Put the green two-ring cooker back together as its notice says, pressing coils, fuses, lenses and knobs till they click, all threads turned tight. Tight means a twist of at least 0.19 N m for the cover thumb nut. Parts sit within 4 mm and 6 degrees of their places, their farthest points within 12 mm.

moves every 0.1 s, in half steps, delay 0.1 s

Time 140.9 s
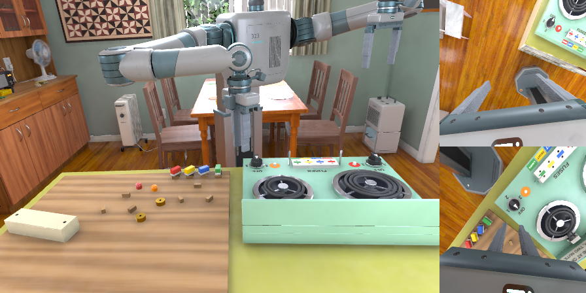C524 R506596451500600500544499410034e422530466 L643552522500600500411500454128e697500587

R367498502502540500500
R367498502500538500500
R367498502500536502500
R365502502500536502500
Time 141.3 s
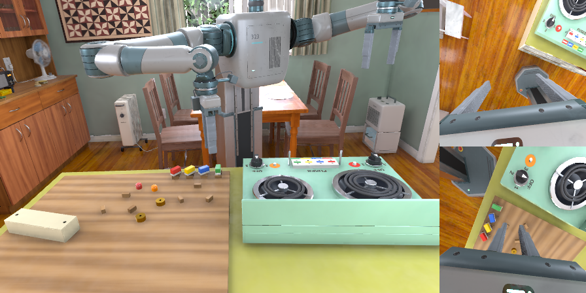C524 R483596451501600500522500403034e404526483 L643552522500600500411500454128e697500587

R367506502500534502500
R367512502500532500500
R371522503500530500500
R377538504500526502500
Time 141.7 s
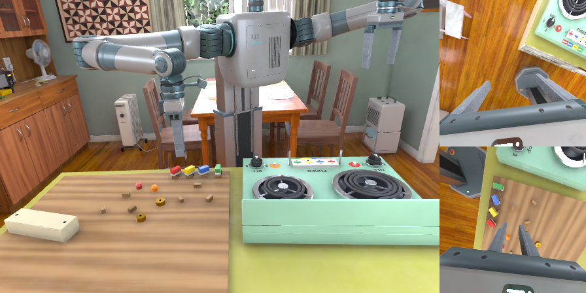C524 R460598451501600500502500400034e392522502 L643552522500600500411500454128e697500587

R387556504500522502500
R408572501500516502500
R435582502500512500500
R461576503
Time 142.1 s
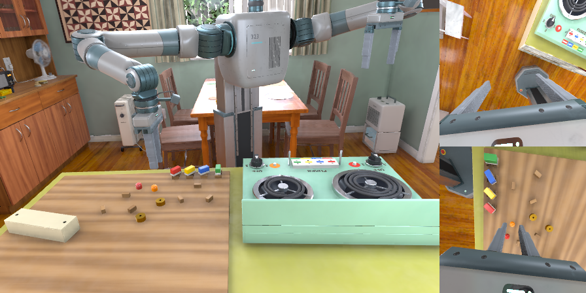C524 R442610451500600501491501400034e388519511 L643551522500600500411500454128e697500587

R481558503
R493534503498502502500
R500514502
hold
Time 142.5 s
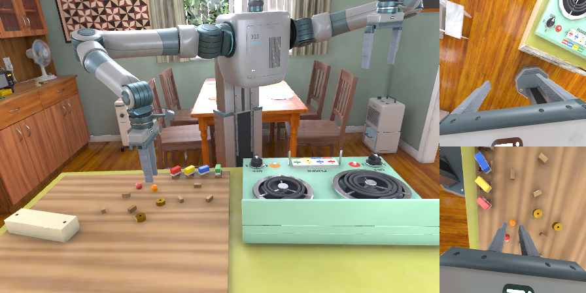C524 R440618451500600500489500401034e388519511 L643552522500600500411500454128e697500587

R502498502
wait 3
R502498502
R506496503
hold
hold
